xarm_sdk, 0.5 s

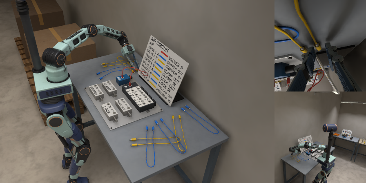R 644 153 21, 17 -75 -64, 97 23 -1, 27. Base. Camera -38 -1526 1161, 30 73 -61, 93 -38 1
arm.set_servo_cartesian([644.2, 152.6, 20.9, -179.5, 50.0, 103.7])
arm.set_gripper_position(165)
base.move(0.0, 0.0, 0.0)

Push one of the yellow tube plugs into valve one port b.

arm.set_servo_cartesian([644.6, 150.4, 8.9, -179.8, 49.9, 103.6])
